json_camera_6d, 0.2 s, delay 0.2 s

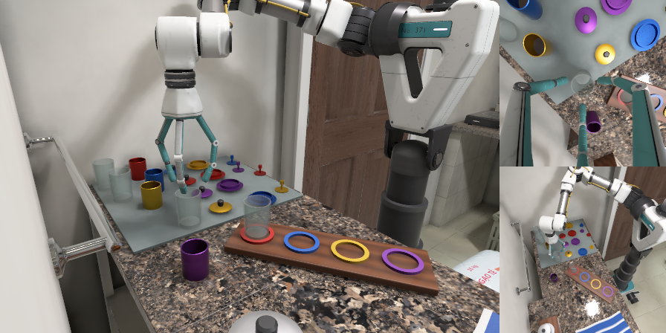R -137 31 717, 0 93 36, 87 18 -46, 69, tips 0 -41 200, 35 21 200, -35 20 199. Base. Camera 1310, 1 -94 -35
{"arm": {"position": [-0.137, 0.031, 0.717], "rotation": [0.493, -0.309, 0.813, 0.870, 0.180, -0.459], "gripper": 0.069, "thumb": [0.000, -0.041, 0.200], "index": [0.035, 0.021, 0.200], "middle": [-0.035, 0.020, 0.199]}, "base": [0.000, 0.000, 0.000]}

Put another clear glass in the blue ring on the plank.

{"arm": {"position": [-0.137, 0.048, 0.721], "rotation": [0.493, -0.297, 0.818, 0.870, 0.180, -0.459], "gripper": 0.069, "thumb": [0.000, -0.041, 0.200], "index": [0.035, 0.021, 0.200], "middle": [-0.036, 0.020, 0.199]}, "base": [0.000, 0.000, 0.000]}
